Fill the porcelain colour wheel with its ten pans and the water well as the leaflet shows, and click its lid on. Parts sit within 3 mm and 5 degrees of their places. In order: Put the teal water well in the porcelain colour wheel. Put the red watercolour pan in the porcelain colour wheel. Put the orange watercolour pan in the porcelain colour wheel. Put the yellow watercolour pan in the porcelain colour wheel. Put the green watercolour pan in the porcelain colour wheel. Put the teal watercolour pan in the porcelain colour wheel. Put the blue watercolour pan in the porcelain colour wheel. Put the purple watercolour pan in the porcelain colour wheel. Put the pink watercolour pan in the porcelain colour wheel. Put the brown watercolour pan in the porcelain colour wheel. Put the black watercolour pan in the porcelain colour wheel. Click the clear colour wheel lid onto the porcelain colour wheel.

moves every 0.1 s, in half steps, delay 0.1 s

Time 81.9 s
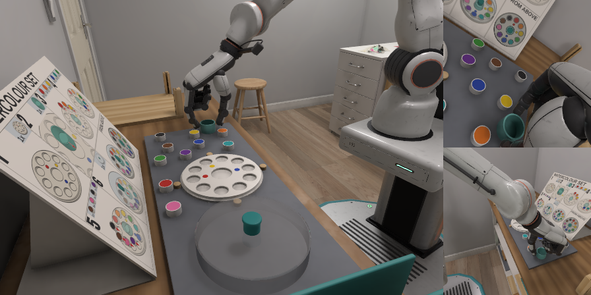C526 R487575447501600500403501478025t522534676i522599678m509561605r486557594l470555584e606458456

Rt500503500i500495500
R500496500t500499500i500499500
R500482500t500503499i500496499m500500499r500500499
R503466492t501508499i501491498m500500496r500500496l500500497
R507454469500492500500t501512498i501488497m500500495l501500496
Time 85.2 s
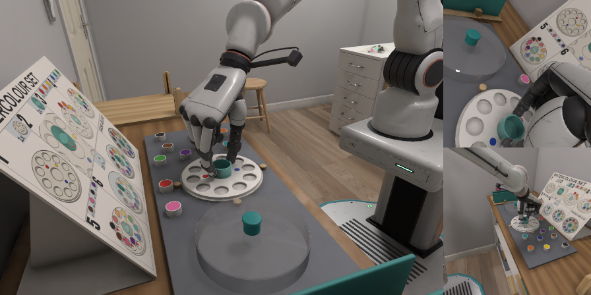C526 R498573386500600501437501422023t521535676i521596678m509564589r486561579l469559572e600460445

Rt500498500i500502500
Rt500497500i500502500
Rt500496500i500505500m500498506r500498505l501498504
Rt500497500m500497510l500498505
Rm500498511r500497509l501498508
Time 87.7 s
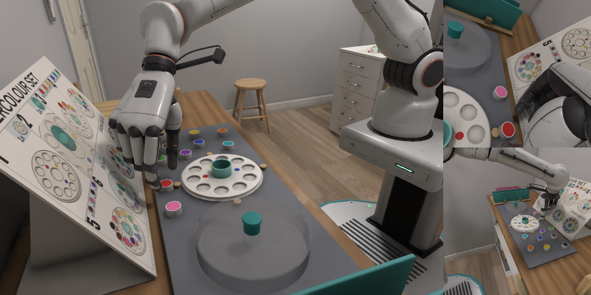C526 R470572376501600501475501403031t521530676i521603678m509561605r486557594l470555585e567481438

R500500500t500504500i500494500
R500504498
R500510498t500504500i500494500
R500514500t500503500i500494500
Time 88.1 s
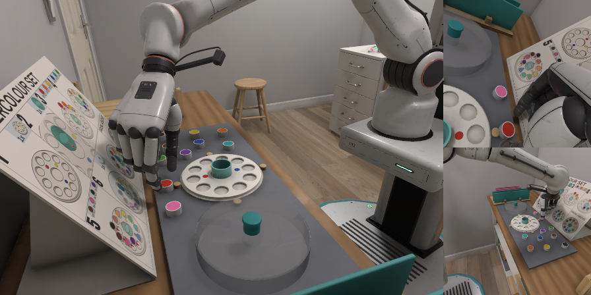C526 R469573376500600501475501403026t521533676i521599678m509561605r486557594l470555585e567481438

R500514500t500503501i500494500
R502510500t500503500i500494499
R502506500t500504500i500494500
R502502502t500505500i500495500
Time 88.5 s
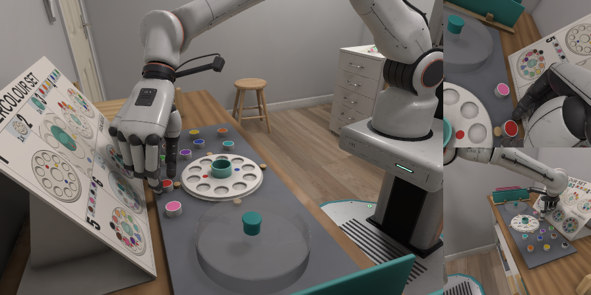C526 R469576376501600501475501403019t522536677i522592678m509561605r486557594l470555585e566482437

Ri500495500
Rt500505500i501494500
Rt500502500i500499500
Rt500504499i501496499r500500499l500500499
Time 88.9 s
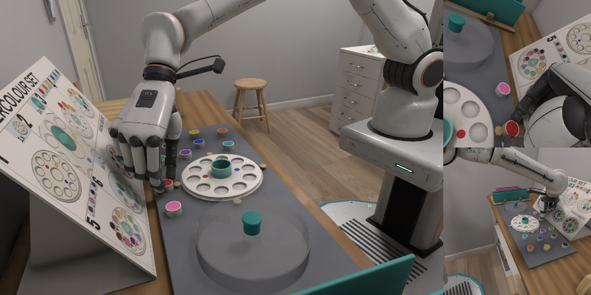C526 R469576376501600501475501403012t522541677i522587679m509562605r486557594l470555585e566482437

Rt500508498i501493497m500500496r500500496l500501497
Rt500510497i501490497l501500496
R502494500m500500495r500500496l501501496
R504470502500502500500t501511497i501490497m500500495r499500496l501501496
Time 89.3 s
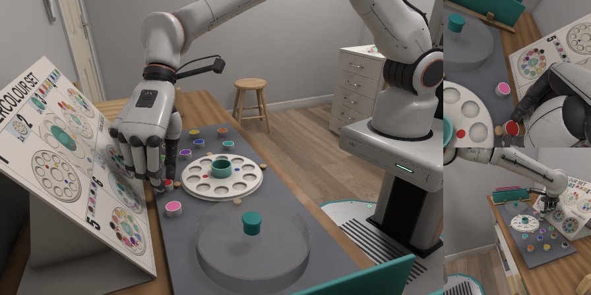C526 R469576376501600501475501403010t521542677i522586678m509562602r486557590l470556582e566482437

R512446505500506500500r499500496
R537452514500520500500t501510498m500500496r500501496l500501497
R564476522500534500500m500500496r500501496l500501497
R566500523500534500500
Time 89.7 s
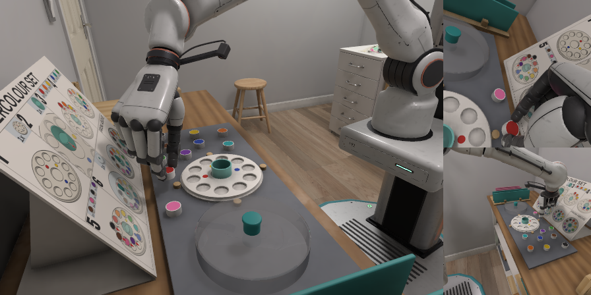C526 R473568377501600501468501405010t521542676i522586678m509562597r486557586l470557577e572476439

R547518517500524500500m500500496r500501496l500501497
R521526508502512500500
R508516505m500501496r500502497l500501498
R504502502
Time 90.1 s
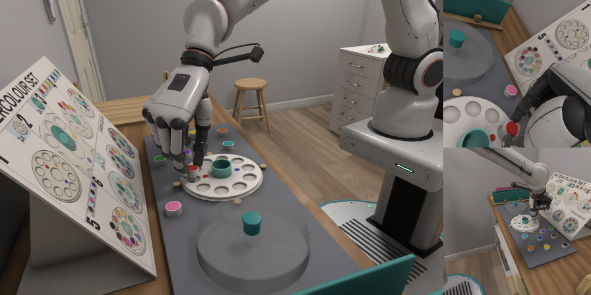C526 R482571381500600500451500413011t521542677i522586678m510562592r486559582l469558574e584468441

hold
Rm500501499r499502499
hold
hold
R502502500
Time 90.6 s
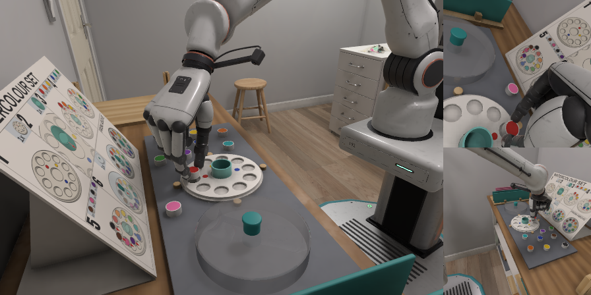C526 R483572381500600501451501413011t521542677i522586678m510564589r486561579l469559573e584468441

R502506498
R502510498
R502510500
R502506502
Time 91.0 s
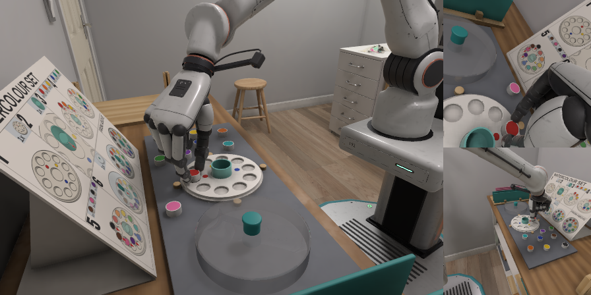C526 R483574380500600501451501413011t521542677i522586678m510564589r486561579l469559573e584468441

R502502502
hold
hold
R500498502500506500500t501506499i501495499
R500498500498510500500t500501500i500499500
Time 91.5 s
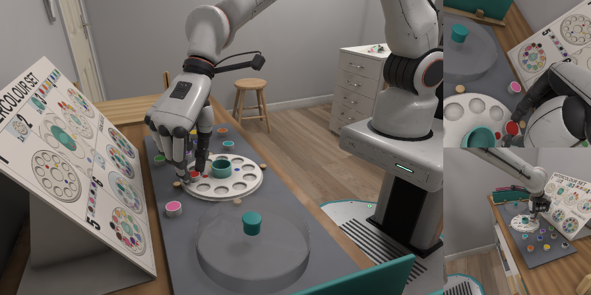C526 R483574380500600501450501413011t522542677i522586678m510564589r486561579l469559573e583468441

R502498500498508500500t500499500i500501500
Rt500498500i500501500
Rt500498500i500502500
Rt500497500i499502500
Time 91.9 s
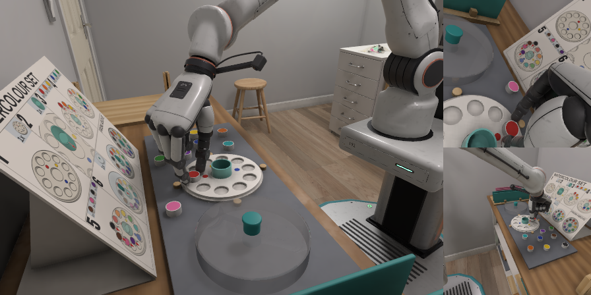C526 R483574380501600500446500416014t521540677i522588678m510564589r486561579l469559573e584468441

Rt500492500i499509500m500500503r500499502l500499502
R503490506500502500500t500490500i499509500m499498510r500497509l500499505
R505476515500506500500i500507500m499499507r500498506l501498504
R510464539500514500500t500499500m500497507r500496506l501498507
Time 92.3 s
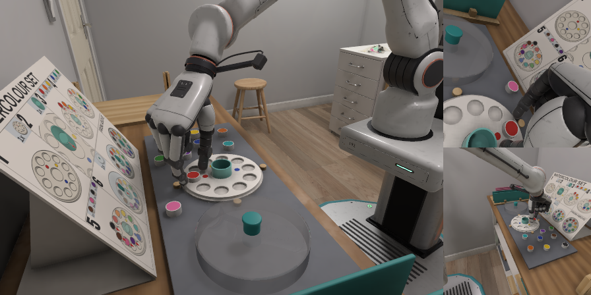C526 R483573381501600500445501416027t521531677i521597678m509562596r486559585l469558576e585467441

R517460570502524500500t500503500m500498506r500497505
R523468595500532500500t500504500l500501504
R526484605500536500500m500500503r500500503l501500502
R527498611502538500500m500501503r500501502l501500502
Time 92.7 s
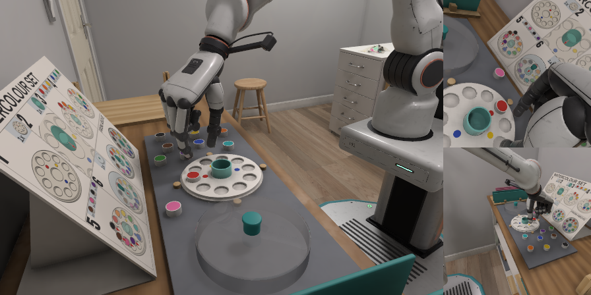C526 R487566397500600499430500429024t521534677i522599678m509560602r486556591l469557582e595462447

R525500609502538498500r500501502
R526500607502538498500r500501502l500499501
R527500609504538498500m499501501l500499501
R526508607504538498500
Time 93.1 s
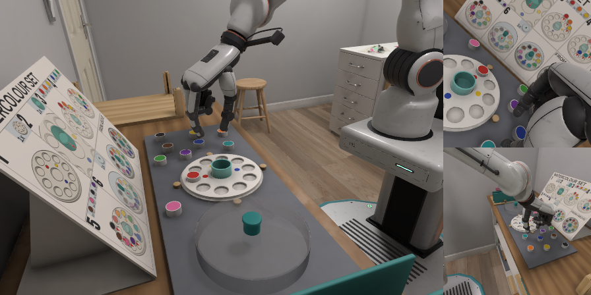C526 R493567420500600498412499452024t521534677i522599678m509561604r486557594l470556584e609458452

R523520597504534498500m500501501
R519526574504526498500
R510524541504514498500
R503516514
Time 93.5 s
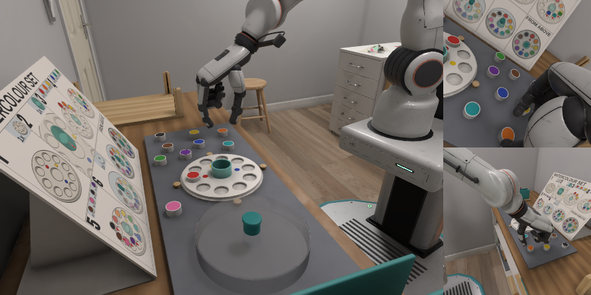C526 R497570438500600498404500473025t521534677i522599678m509562605r486557594l469556585e617456455

hold
R502502502502500500500
hold
hold
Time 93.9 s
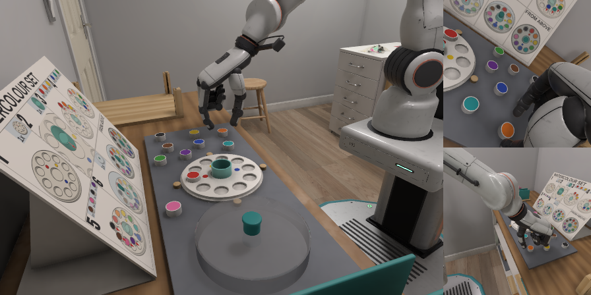C526 R497572439501600500404501473025t521534677i522599678m509562605r486557594l469556585e616456455

R500510500t500506500i500494500
R500520500
R502522500t500505500i500494500
R500512500t500505500i500493500
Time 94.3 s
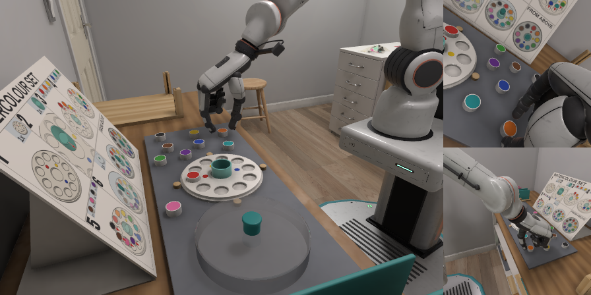C526 R497574439501600500404501473018t521539677i522594679m509562605r486557594l469556585e614456455

R500504500t500505500i500494500
Rt500505500i500493500
Rt500501499i500497499
Rt500505499i501493498m500500498r500501498l501500499
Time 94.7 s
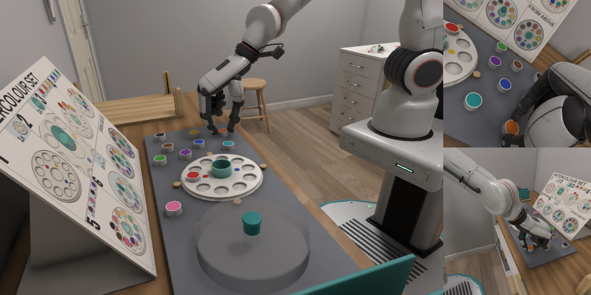C526 R497576439501600500404501473011t521543677i522588679m509562605r486557594l469556585e613457455

Rt501509497i502490497m500499495r500500496l501501496
Rt501511497r500500496
Rt501512497i501490497m500500495r500500496l501501496
Rm500500495r500500496l501501497
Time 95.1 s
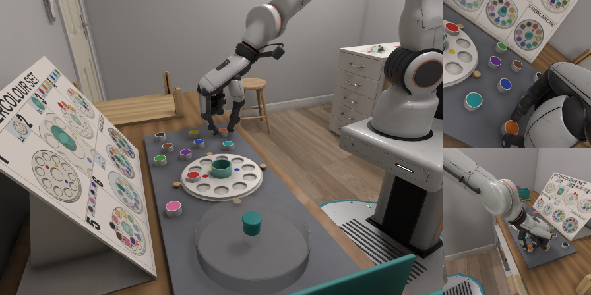C526 R497576439501600500404501473009t522543676i522587678m509561601r486557590l470557581e614457455

Rr500501496l501501497
Rm500500496r500501496l500501497
R500500500m500500496r500501496l500500497
Rm500500496r500501496l500501497
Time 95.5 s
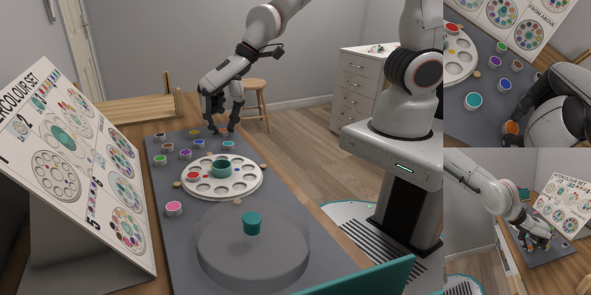C526 R497576439501600500404501473010t522543677i522587678m509562595r486558585l470558577e614457455

Rm500500496r499501496l500501497
hold
R500490500m500501497r499502498l500501498
R500474498
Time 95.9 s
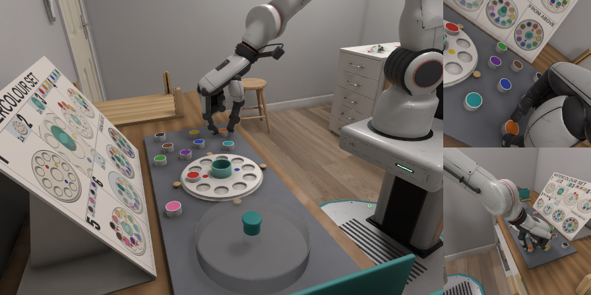C526 R497576439501600500404501473010t522543677i522587678m510562591r486559581l469559573e613457455

R496460481500498502500
R488454455500496500500
R481462428500494500500
R473478409500492500500
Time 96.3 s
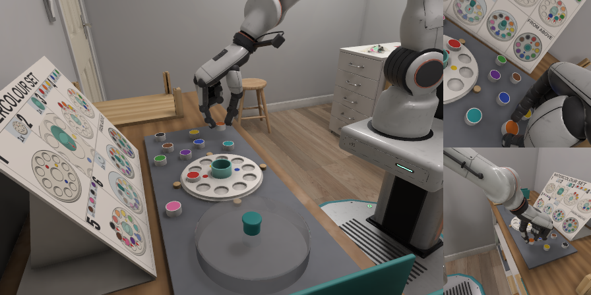C526 R495568432500600500404500472010t522543677i522587678m510563589r485560580l469560572e616456454

R472494399500490500500
R470500397500490500500
R470500395498490500500
R472500397498490502500
